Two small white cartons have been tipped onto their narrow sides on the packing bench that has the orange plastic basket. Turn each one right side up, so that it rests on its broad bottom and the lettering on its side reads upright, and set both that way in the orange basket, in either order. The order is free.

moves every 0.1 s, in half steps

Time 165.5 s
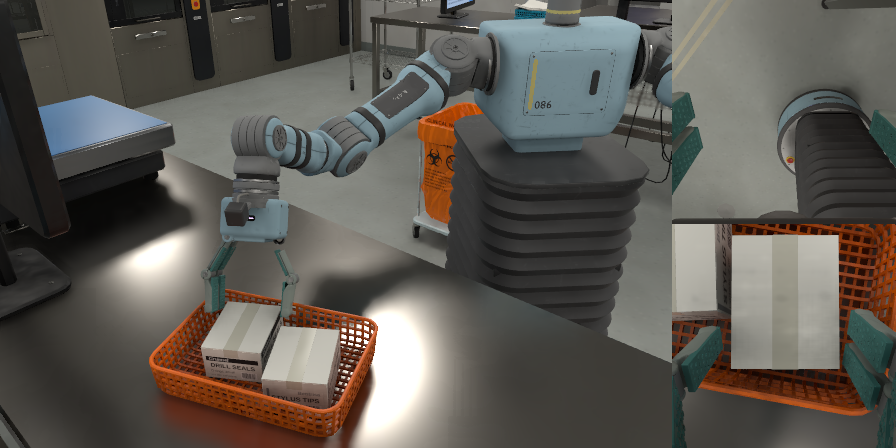C528 R467613411492588454402501520090e499585485 L663631403500600500400500498120e662587461

R505404509
R507404512
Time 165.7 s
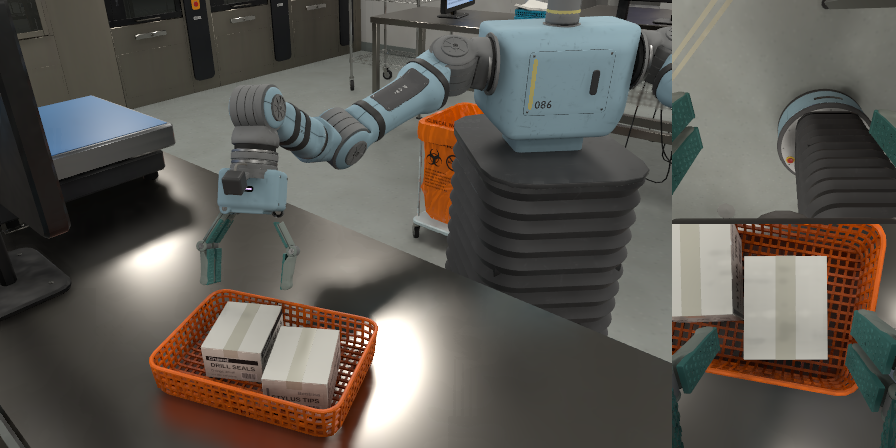C528 R467602412491588454402501520100e499581483 L663631403500600500400500498120e662587461

R506424511
R504444509
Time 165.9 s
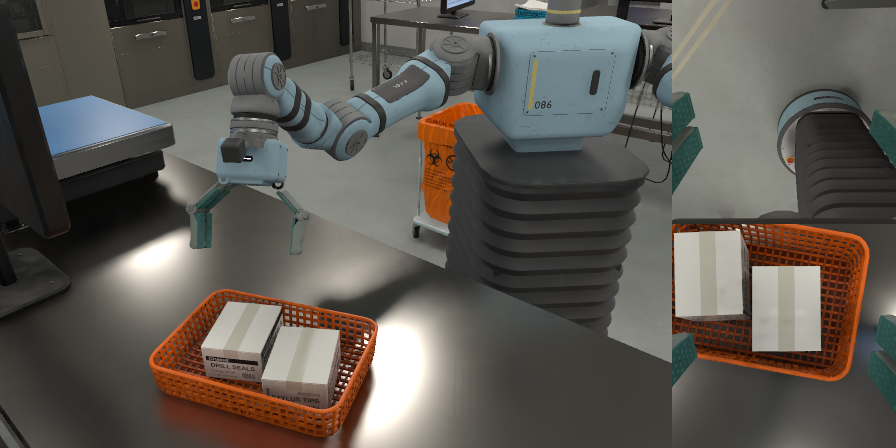C528 R468593413491588454402501520119e499576481 L663631403500600500400500498120e662587461

R502470506
R501490502
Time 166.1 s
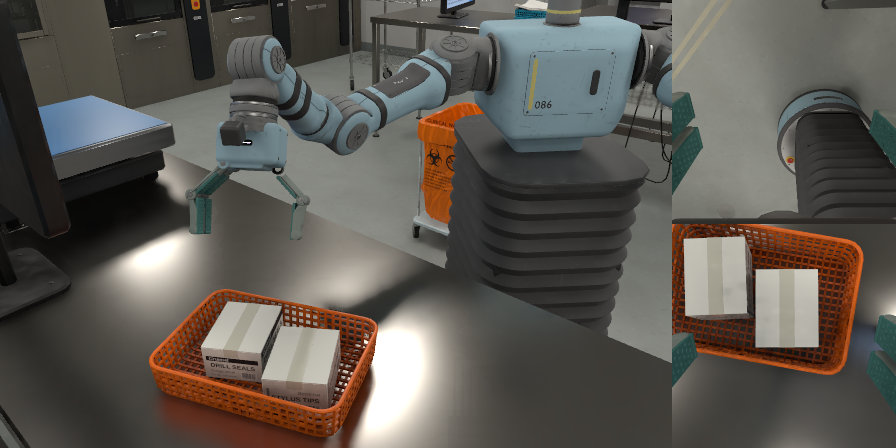C528 R468590414491588454402501520119e500574481 L663631403500600500400500498120e662587461

hold
hold
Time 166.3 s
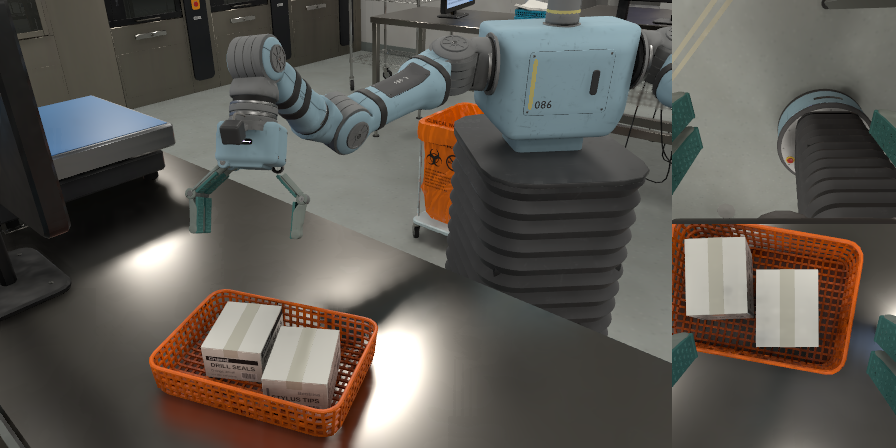C528 R468590414492588454402501520119e500574480 L663631403500600500400500498120e662587461

hold
hold
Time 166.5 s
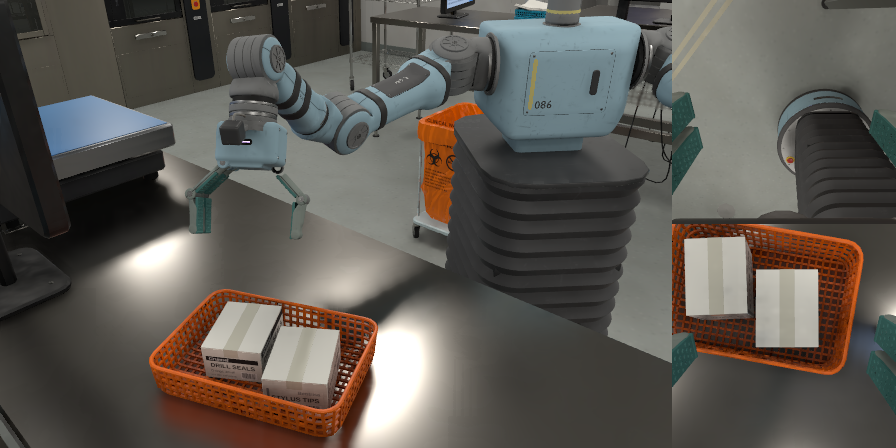C528 R468590414492588454402501520119e500574480 L663631403500600500400500498120e662587461

hold
hold
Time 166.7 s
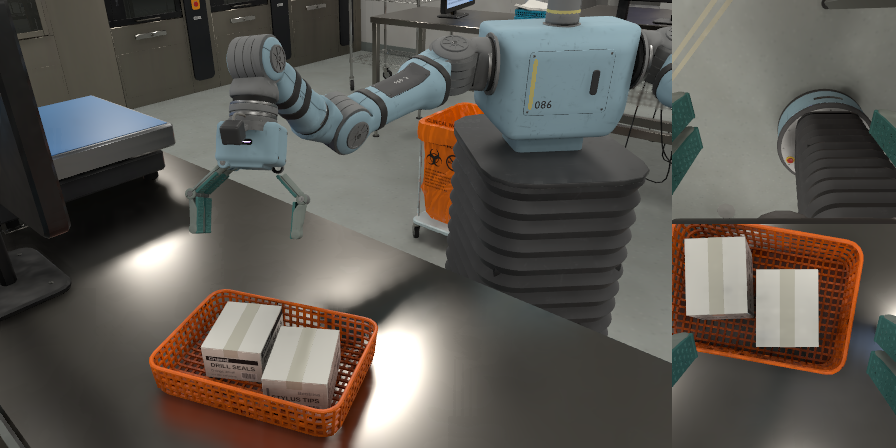C528 R468590414492588454402501520119e500574480 L663631403500600500400500498120e662587461

hold
hold
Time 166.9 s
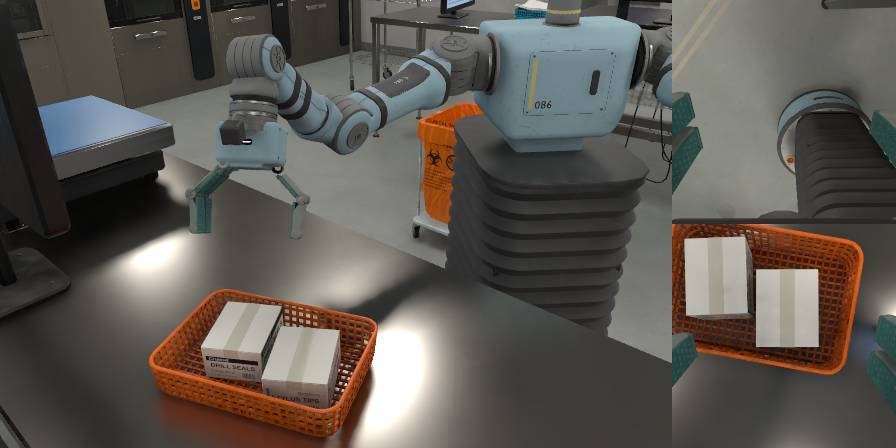C528 R468590414492588454402501520119e500574480 L663631403500600500400500498120e662587461

done
